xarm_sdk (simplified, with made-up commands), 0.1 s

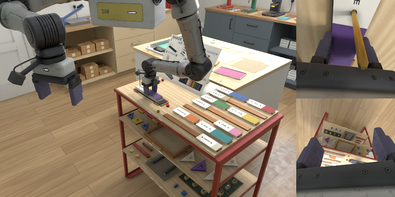R 594 57 438, 0 0 -100, 0 -100 0, 94. L -171 35 45, 0 -1 -100, -85 53 0, 50. Base. Camera 1046 479 757, -81 -31 -51, -34 94 -3
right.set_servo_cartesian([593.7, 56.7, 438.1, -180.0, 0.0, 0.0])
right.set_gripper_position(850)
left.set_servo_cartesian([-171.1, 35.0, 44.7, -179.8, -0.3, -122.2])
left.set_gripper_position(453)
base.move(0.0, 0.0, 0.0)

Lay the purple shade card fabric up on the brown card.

right.set_servo_cartesian([593.7, 56.6, 438.2, -180.0, 0.0, 0.0])
left.set_servo_cartesian([-170.8, 34.9, 43.8, -179.9, -0.3, -122.2])
left.set_gripper_position(589)
